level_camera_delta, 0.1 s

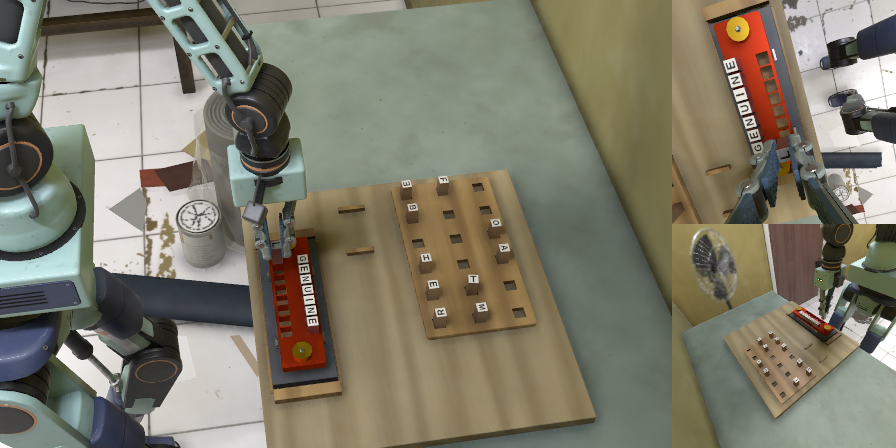R -90 1039 795, 2 100 0, -99 2 -14, 14. Base. Camera 1162, 0 78 62, 100 0 0

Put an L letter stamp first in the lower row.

R500512500500500500486 B500500500
